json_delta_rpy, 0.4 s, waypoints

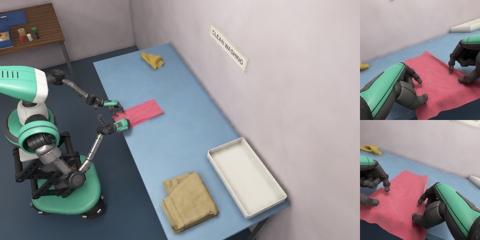R 537 -58 823, 31 41 -86, 94 -1 34, 16, tips 15 25 125, 15 69 126, 6 44 74, -10 40 66, -22 39 59. L 533 54 823, 32 -40 -86, -94 -1 -35, 17, tips 15 -24 124, 15 -69 125, 6 -44 74, -10 -40 66, -22 -39 59. Base. Camera 352 -1274 2320, 28 57 -77, 91 -42 2

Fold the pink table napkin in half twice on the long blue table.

{"right": {"position": {"x": -10.2, "y": -1.9, "z": 18.5}, "rotation": {"roll": -0.2, "pitch": -6.2, "yaw": 0.4}, "grip": 0.20, "thumb": {"thumb_x": -0.2, "thumb_y": -2.4, "thumb_z": 0.3}, "index": {"index_x": -0.1, "index_y": 1.1, "index_z": 0.0}, "middle": {"middle_x": -0.1, "middle_y": -0.1, "middle_z": 0.0}, "little": {"little_x": 0.2, "little_y": -0.1, "little_z": 0.0}}, "left": {"position": {"x": -5.3, "y": 2.0, "z": 17.5}, "rotation": {"roll": 0.1, "pitch": -5.9, "yaw": 0.0}, "grip": 0.21, "thumb": {"thumb_x": 0.0, "thumb_y": 1.6, "thumb_z": 0.3}, "index": {"index_x": 0.0, "index_y": -1.0, "index_z": 0.0}, "middle": {"middle_x": -0.1, "middle_y": -0.2, "middle_z": 0.1}, "ring": {"ring_x": -0.1, "ring_y": 0.0, "ring_z": -0.2}, "little": {"little_x": 0.2, "little_y": 0.0, "little_z": 0.1}}, "base": {"forward": 0.1, "left": 0.0, "turn_left": 0.0}}
